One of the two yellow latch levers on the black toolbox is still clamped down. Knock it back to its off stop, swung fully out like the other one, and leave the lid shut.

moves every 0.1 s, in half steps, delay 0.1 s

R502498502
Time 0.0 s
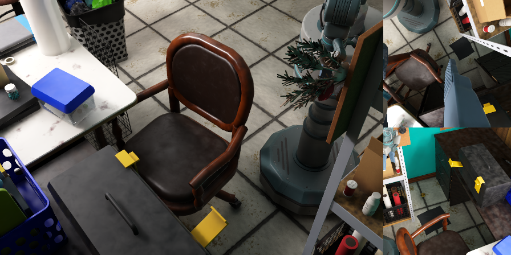C549 R587716474499600500490500400090e618598547

R488498498498500502500
R466502493494498504500
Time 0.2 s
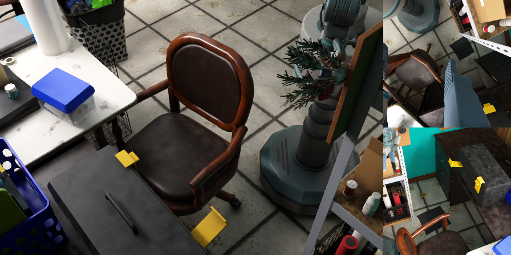C549 R586717474499600500490500400090e618598547

R439504486490496506500
R417508479486496507500
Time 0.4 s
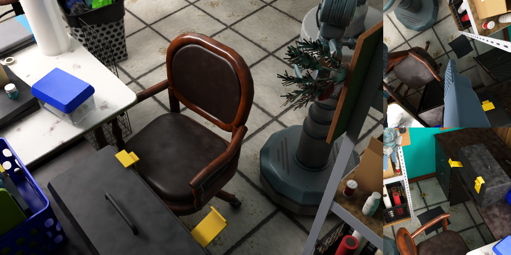C549 R580717472498600497492496400090e616598546

R401508474484496511500
R391510472483494515500
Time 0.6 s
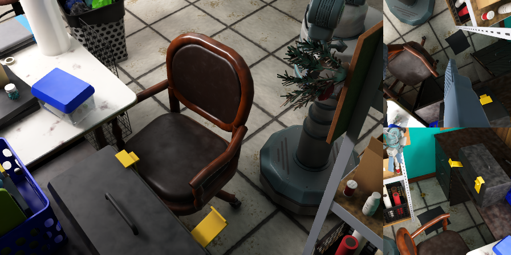C549 R570718469495599491493491401090e612600544

R385510471483490517500
R383508469483490519500
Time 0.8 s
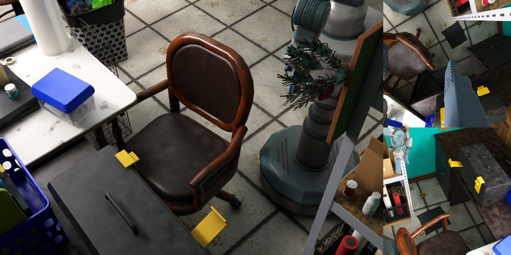C549 R559720466490598485497485401090e608601542

R383508471485488519500
R383508471487488521500
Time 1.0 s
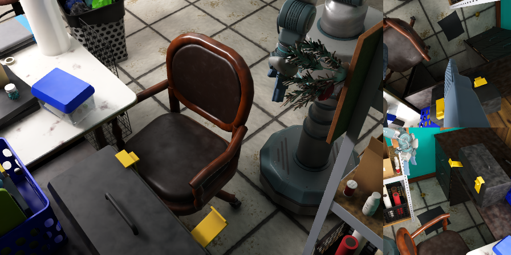C549 R546721463485597480502480402090e603603540

R383508471487488523500
R383508471487488523500
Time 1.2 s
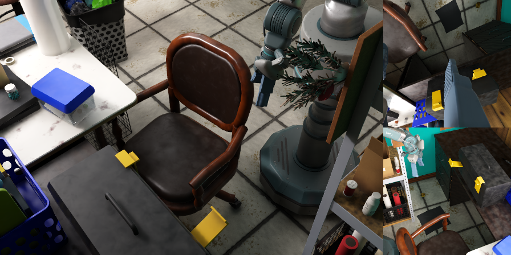C549 R534722460479595475508476403090e598606537

R383508471489486526500
R383508471491486526500
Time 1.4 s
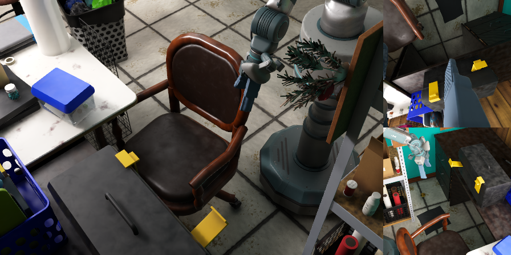C549 R519724456472591469517473405090e592609535

R383506471493486528500
R383506471493486528500
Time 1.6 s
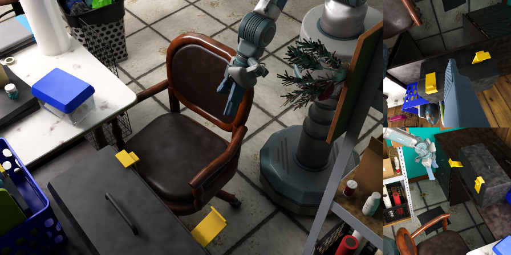C549 R510725453467589467522473406090e587613532

R383506471493486528500
R383506471495486528500
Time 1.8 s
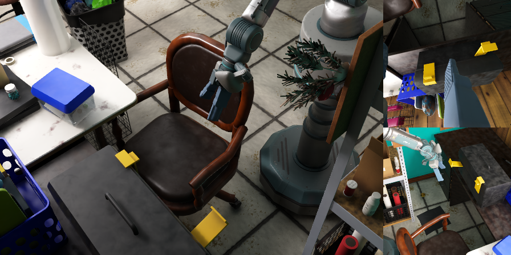C549 R498726450462585463529473408090e581618530

R381506471497486530500
R383506471497486532500
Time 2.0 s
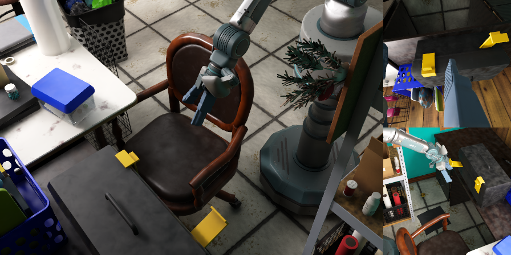C549 R486727447456580460536475410090e576623528

R383506471499486532500
R385506471499486532500
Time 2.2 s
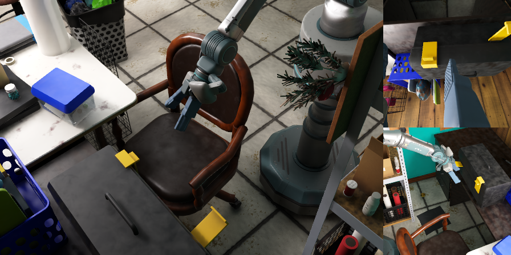C549 R471728443448574457545481413090e570630526

R383506471501488532500
R383506473501488532500
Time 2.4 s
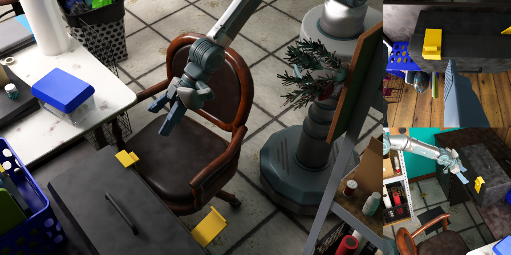C549 R459729440443569455550486415090e564638524

R389504473501488530500
R399502478503490528500
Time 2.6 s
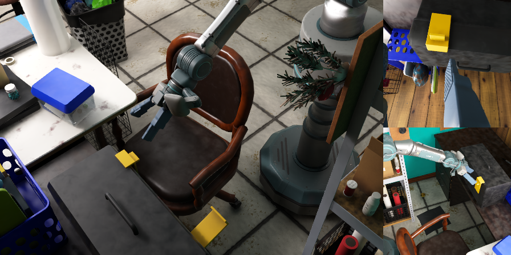C549 R450730438440565453554490416090e558647522

R417500481503492526500
R435500483501494522500
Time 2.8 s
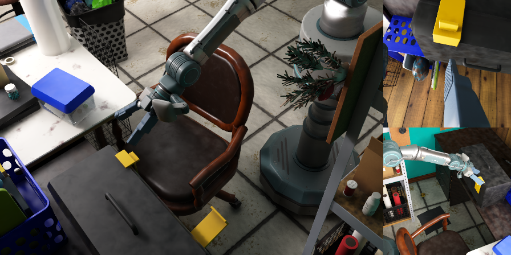C549 R441731436436560453557496418090e554655520

R460498490499496514500
R484496495
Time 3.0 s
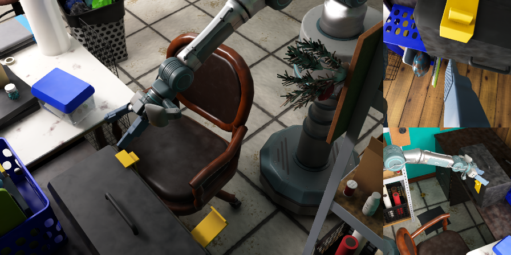C549 R436732435434557452559499419090e552661520

R500494500
hold
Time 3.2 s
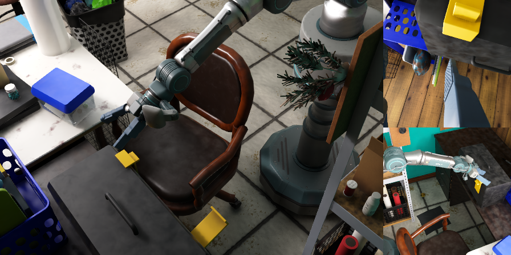C549 R436731434433556451559500419090e552662520

hold
R494510494500500502500
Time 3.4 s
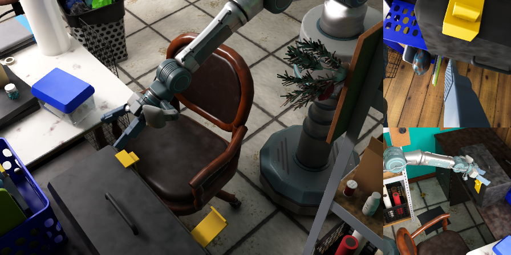C549 R435731434433556451559500419090e552662520

R481528485
R475546479
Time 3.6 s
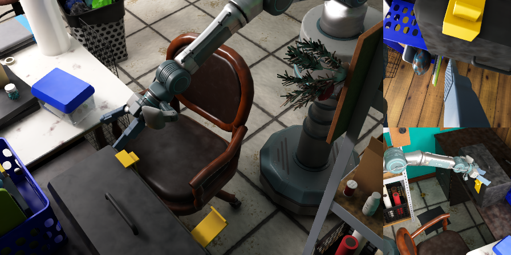C549 R434734433433556451559500419090e551667519

R475548481
R484540487
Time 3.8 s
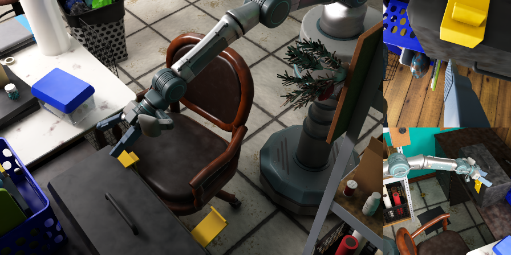C549 R431740430433556452559500419090e549678517

R496530498
R508516506
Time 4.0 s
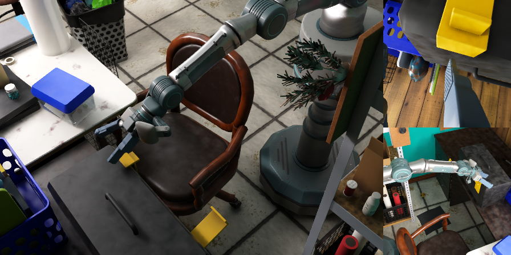C549 R429743430433556452559500419090e548684517

R519506517
R529496523
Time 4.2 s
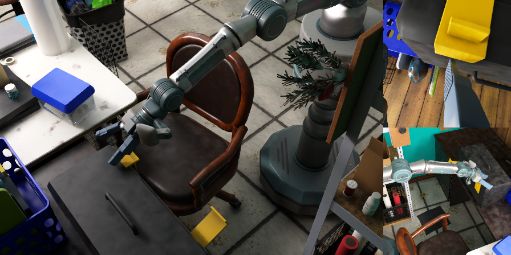C549 R431745431433556451559500419090e548680517

R537488530
R547492536
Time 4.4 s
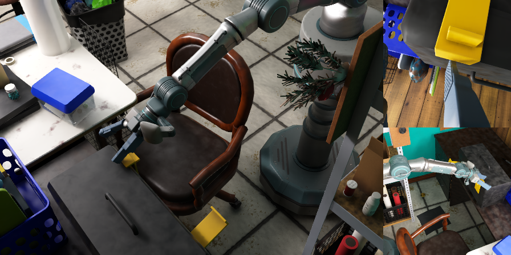C549 R434744433432555451559500419090e550672518

R554502544
R558516546
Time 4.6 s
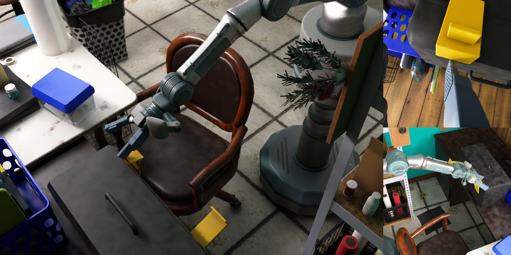C549 R440743438432555451559500419090e551663520

R556532546
R550540540
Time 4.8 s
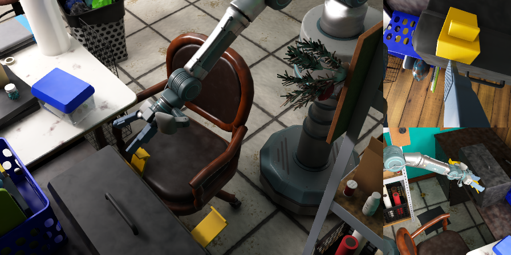C549 R445745442432554451559500419090e553657521

R545544536
R537538530
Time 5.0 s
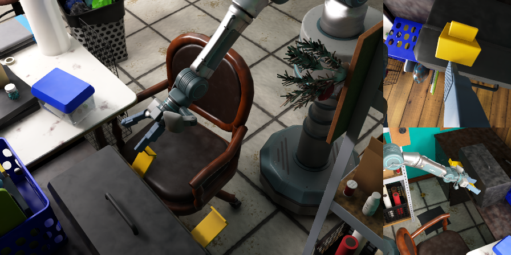C549 R449750445433555451559500419090e554655522

R533530525
R525524519
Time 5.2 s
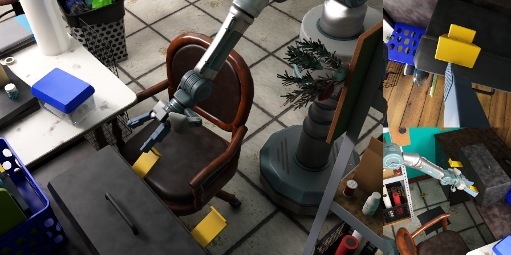C549 R453755448433555451559500419090e554654522

R519520515
R516510513
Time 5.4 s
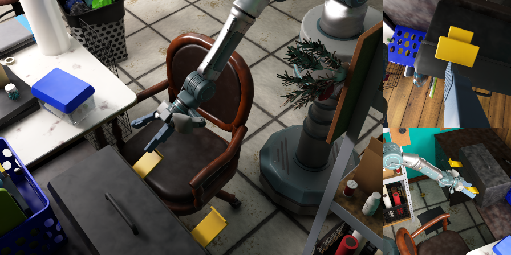C549 R454757449433556451559500419090e554654522

R514496511
R517480515
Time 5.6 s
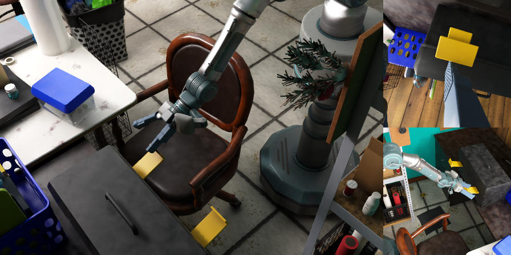C549 R455756450433555451559500419090e554653522

R523464519
R529440523
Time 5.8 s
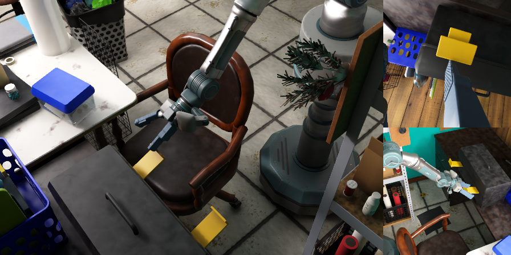C549 R458753452433556451559500419090e556649524

R537422528500502500500
R543414534
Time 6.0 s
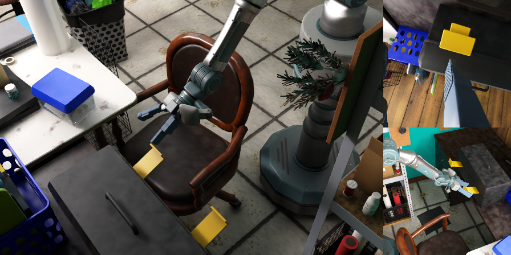C549 R461744455432555451558500419090e559642526

R545416534
R537432530
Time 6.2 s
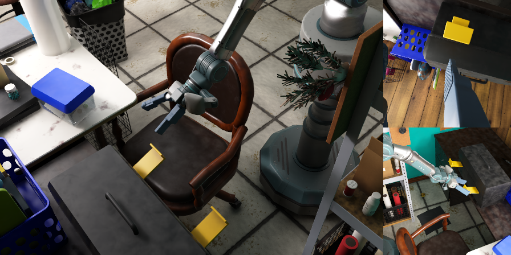C549 R465738458432555452558500419090e563634529

R529450521
R518470513
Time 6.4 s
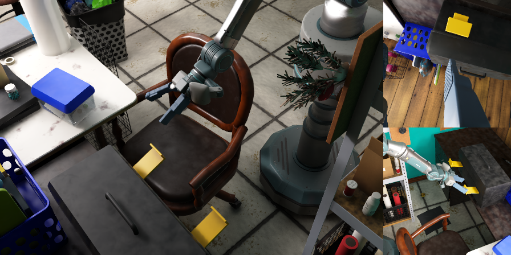C549 R468733460432556452558500419090e567629531

R508484506
hold
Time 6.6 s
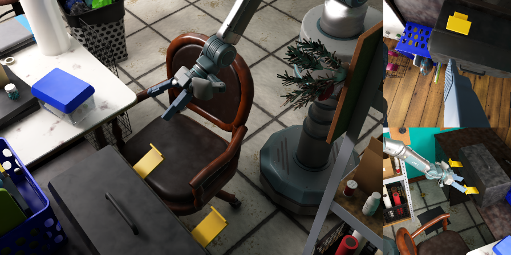C549 R468731461432556452558500419090e568627532

R502496502
hold
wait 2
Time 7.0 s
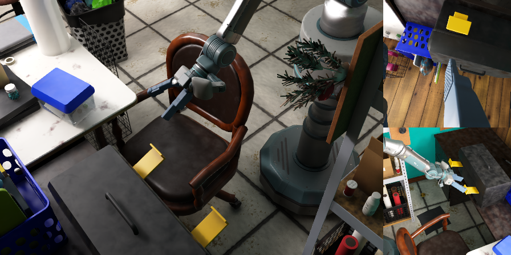C549 R468731461433556452558500419090e568627532

R504492502
R506492502
hold
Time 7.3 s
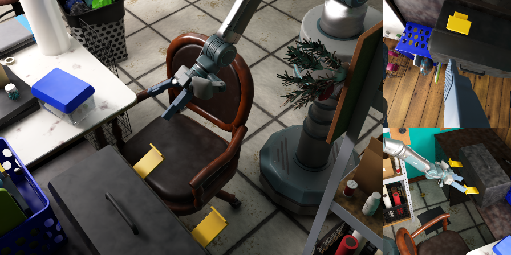C549 R469731461432556452558500419090e568627532

hold
hold
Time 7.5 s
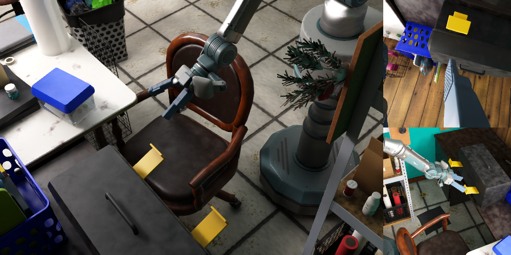C549 R469731461432556452558500419090e568627532

hold
hold
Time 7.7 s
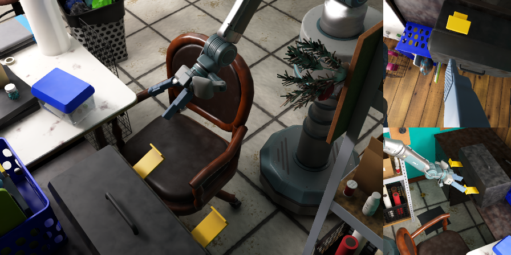C549 R469731461432556452558500419090e568627532

hold
hold
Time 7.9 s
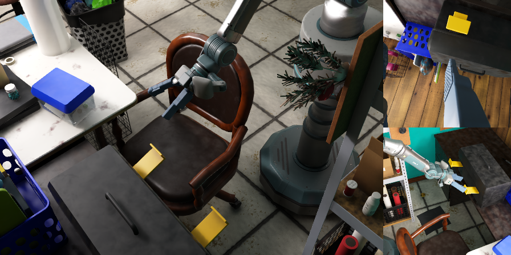C549 R469731461432556452558500419090e568627532

hold
hold
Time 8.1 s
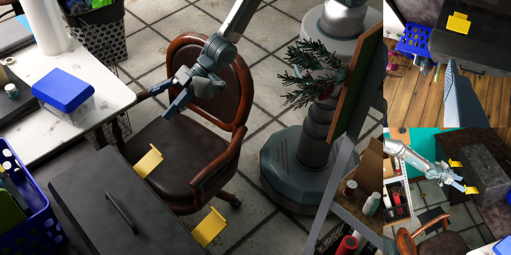C549 R469731461432556452558500419090e568627532

done
